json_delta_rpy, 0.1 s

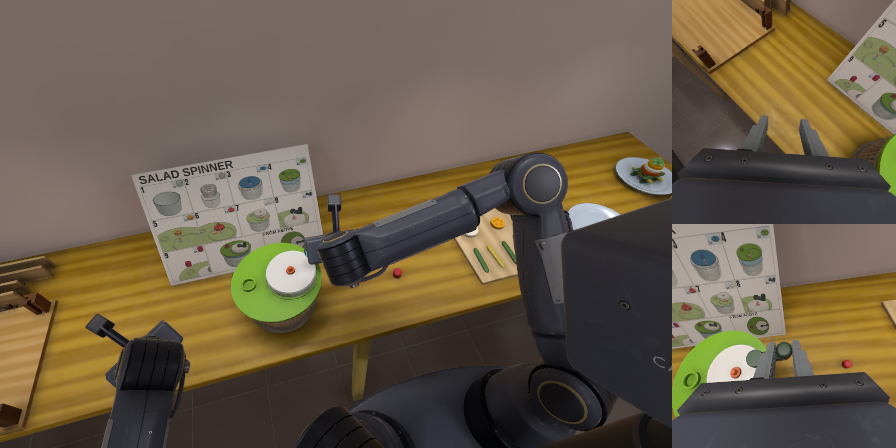R 458 117 219, 71 -5 -70, -7 -100 1, 22. L 326 517 185, 49 41 -76, 64 -77 0, 45. Base. Camera -1 212 840, 62 -15 -77, -26 -97 -2

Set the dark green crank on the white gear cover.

{"right": {"position": {"x": -2.3, "y": 2.3, "z": 0.6}, "rotation": {"roll": 0.2, "pitch": 0.0, "yaw": -0.2}, "grip": 0.16}}
